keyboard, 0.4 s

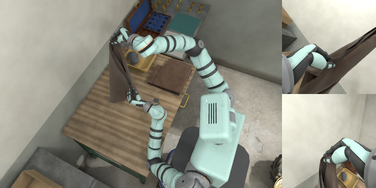R -162 659 666, -79 60 12, -5 -26 96, 0, tips 10 30 105, 18 39 105, 3 42 107. L -105 962 585, -34 -18 92, 94 1 34, 0, tips 13 -30 105, 18 -42 106, 3 -41 106. Base. Camera 2148, -4 86 50, 100 5 0

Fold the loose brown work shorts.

R> d8 f9 w6 q8 L> a8 r8 s36 k9 e6 j2
